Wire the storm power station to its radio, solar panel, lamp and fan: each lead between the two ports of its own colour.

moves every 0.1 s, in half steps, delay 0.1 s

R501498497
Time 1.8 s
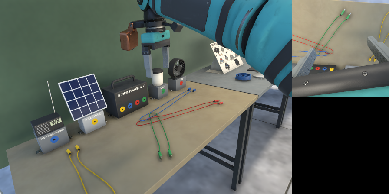C523 R508538400500600500447500415110

E502510
E508535
E515569
E522599
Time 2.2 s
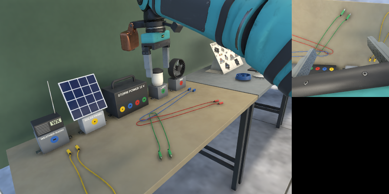C523 R508538400500600500447500415110

E525616
E525615
E521595
E513561
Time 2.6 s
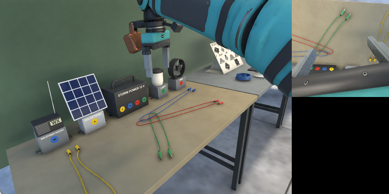C523 R508538400500600500447500415110

hold
hold
hold
hold
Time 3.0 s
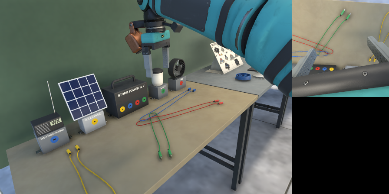C523 R508538400500600500447500415110

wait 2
R510502515502502503460
R522508538504504507460
R537516569506506510460
R549522592508508512460
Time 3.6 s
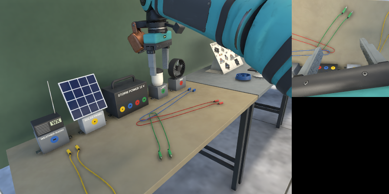C523 R510539404498600501446500416069

R556526607512510514468
R557528614512510514500
R560526614513510515500
R559526616513510515500
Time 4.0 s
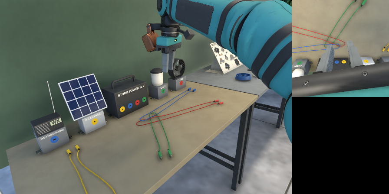C523 R520544423490599507441500419030

R560526615514510515500
R560526615514510515500
R561526615514510514500
R559526617514510514500
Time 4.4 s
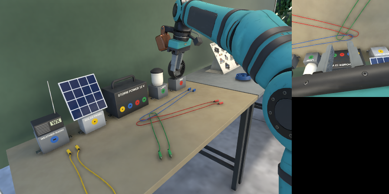C523 R530549444481597515436499423030

R559526617514510514500
R560526618515510514500
R560526615515510514500
R560526616515512513500
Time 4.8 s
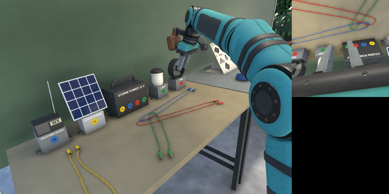C523 R540554465474593524432500427030

R561526616515512513500
R561524617515510513500
R561524615516510513500
R561524616516510512500
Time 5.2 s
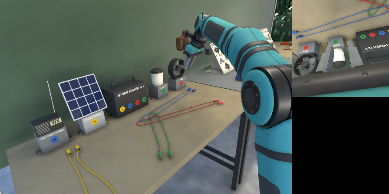C523 R551559486468589533427500431030

R560524615516510512500
R560524616516510512500
R560524616516512512500
R561524617515512513500
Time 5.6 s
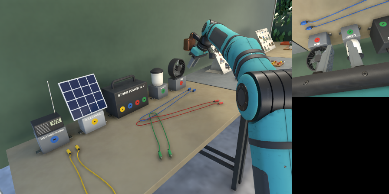C523 R562564507464583543423500436030

R561524615515510513500
R559522610517510511500
R548518589514508508500
R536512566512506507500
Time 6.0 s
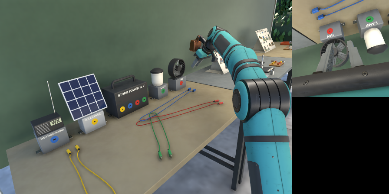C523 R572569527462576552419500441030

R520504537506504505500
hold
hold
hold
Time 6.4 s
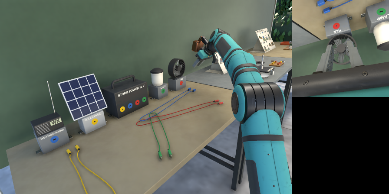C523 R576570534461573556418500443030

R501498498
R501500498500502500497
R500504500502508501497
R498512503503516502500
R497522508504526501500
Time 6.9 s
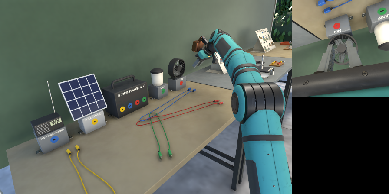C523 R576571534462573556417500444027

R498532511506536502500
R498536515506542501500
R499540515506544501500
R498540514506546501500
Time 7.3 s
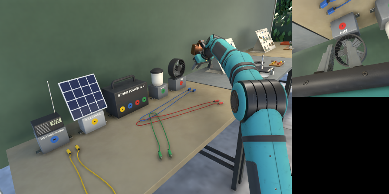C523 R575576537472571565408500461027

R497542514508546501500
R499542512508546502500
R500540512508546502500
R500540512508548499500
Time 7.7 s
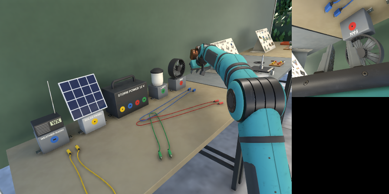C523 R575584540490568572401500487027

R499542514506546498500
R498542512506546498500
R499542512506546498500
R498540510508546497500
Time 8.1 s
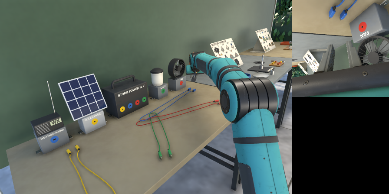C523 R575592543511566575401500515027

R500538510507546496500
R498540509507546496500
R501542508507546497500
R499540507507546497500
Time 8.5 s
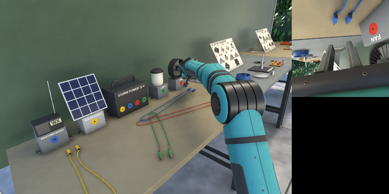C523 R574600545532563571409500542027

R499538507505544497500
R499530506504538495500
R500522503504528495500
R500510500503516497500
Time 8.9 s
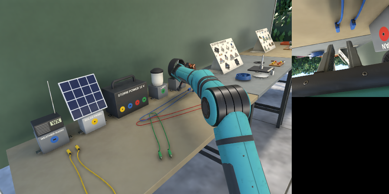C523 R574608547551560562423499564027

R501502499501508499500
R500498497
hold
hold
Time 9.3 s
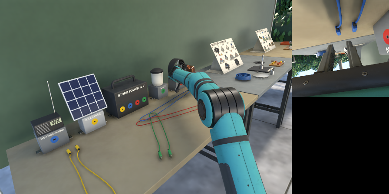C523 R574609547556558559428500569027

hold
hold
R502494496
hold
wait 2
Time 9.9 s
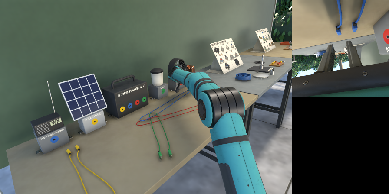C523 R574609547556558559428500569027

hold
R507508504
R514522512499502501500
R519538517
R521544519
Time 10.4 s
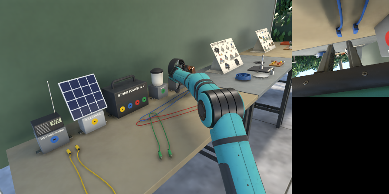C523 R575612548556559558428500570027

R517540514500502500500
R513532510
R507516504
hold
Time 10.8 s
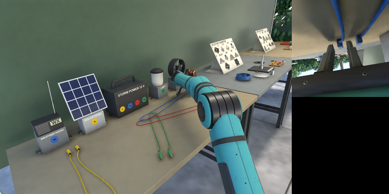C523 R578619551557559557429500570027

hold
R500498497500500500473
hold
hold
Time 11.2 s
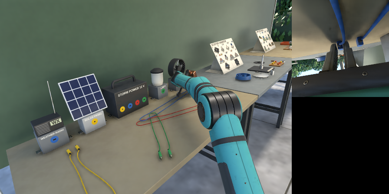C523 R578620551557559557429500570009

hold
R501496499
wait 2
R499474496
R493450490500498497500
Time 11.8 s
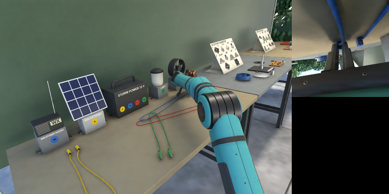C523 R578620551557559557429500570009

R482418476499490487500
R469400463499482476500
R460390452498476469500
R453394448496474466500
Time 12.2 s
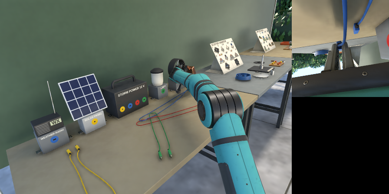C523 R575609548558556560426506567009

R449406446496472464500
R446418443496472462500
R441430439496472463500
R437442434495472463500
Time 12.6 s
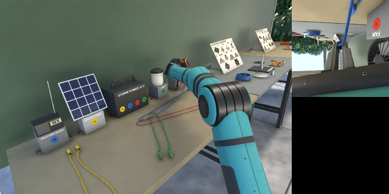C523 R567592539558544568419524553009

R437454431496472463500
R432464428496470464500
R431470428497470463500
R429476425496472464500
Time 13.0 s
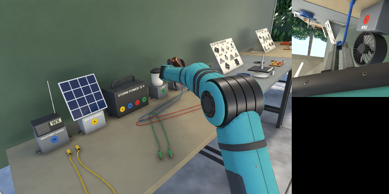C523 R555584528554533577419544538009

R426480425495472463500
R427486423494472464500
R426488422496472463500
R426492423495472464500
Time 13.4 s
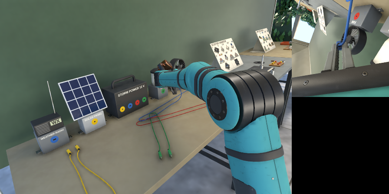C523 R542581515547524585426563523009

R422494422496472464500
R424496422495470462500
R423498422494470462500
R425500421494472462500
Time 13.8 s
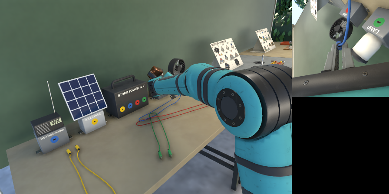C523 R529580502536516592440579509009

R425506422496472464500
R425508423496472464500
R427514423495470464500
R427518425495470464500
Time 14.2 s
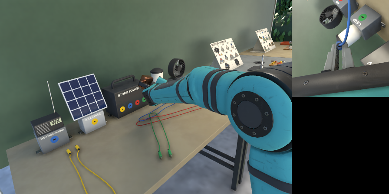C523 R515581488523512597459591498009

R428526425496470463500
R431536429495472462500
R432550432495472463500
R435562433494472463500
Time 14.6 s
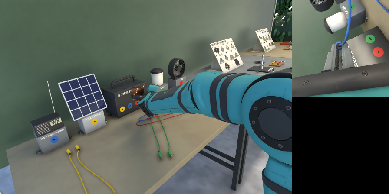C523 R502586475508511599481598490009

R438574437495472463500
R447582444494474467500
R460586462496482478500
R471582486498490488500
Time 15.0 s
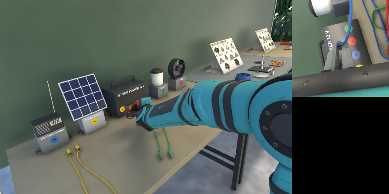C523 R491598465495514599506599486009

R472560513
R464532533
R455510549
R450498555502498501500
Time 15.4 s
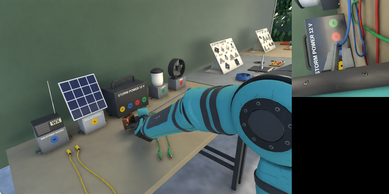C523 R486610465491515598511598486009

R450494552505498504500
R454490548509498508500
R460488540512500510500
R467488535513500510500
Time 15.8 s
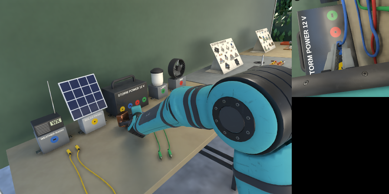C523 R477610475490513599510599488009

R480492523509500507500
hold
hold
R501496498
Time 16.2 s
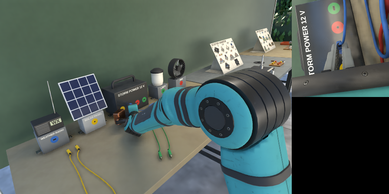C523 R473609480490508599505600493009

hold
hold
R498498499
R496500502503502500500
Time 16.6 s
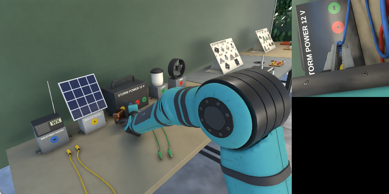C523 R473609480490508599505600493009

R494500505
R491500508
R491500508
R490498510
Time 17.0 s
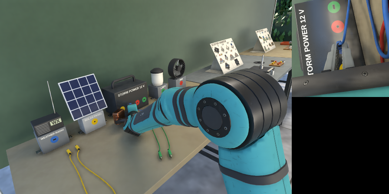C523 R472609481490508599506600493009

R490498510
R490498510506500502500
R490498510
R489498512
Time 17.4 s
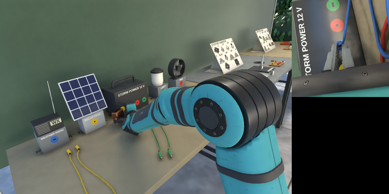C523 R470609483490508599506600492009

R489498515508500503500
R488498516
R487498518
R486498517
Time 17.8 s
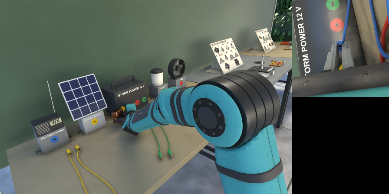C523 R470609483490508599505600492009

hold
hold
R488498516
R489498515
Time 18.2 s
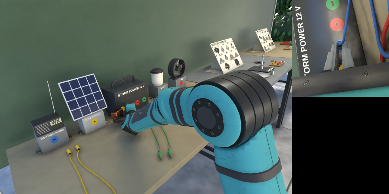C523 R469610484490508599505600492009

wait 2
R491498513509498504500
R492500511512498507500
R492500511514500508500
R488500514
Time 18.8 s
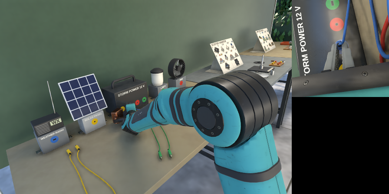C523 R469610484490508599505600493009

R488500516513500506500
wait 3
R493500508513502505500
R500500500513502505518
R501500498510502503500
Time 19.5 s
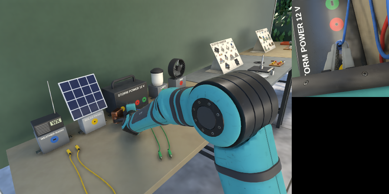C523 R469610484490508599504600493011

R502500497507502500500
hold
R499500497506504502500
R500500497500504507500
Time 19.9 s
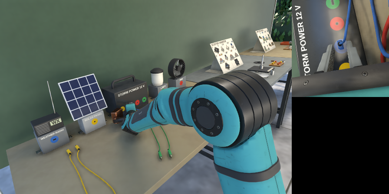C523 R469609484490507599505600493027

R499500497493502514500
R501498498486502524500
R501496496479504529500
R501492496475504533500
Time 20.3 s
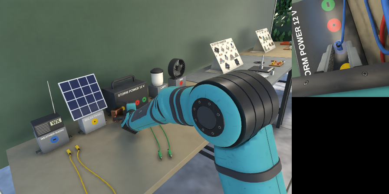C523 R469610484490513599495599486027

R500492496472504535500
R501494497469504536500
R502496499468504537500
R502496499468502537500
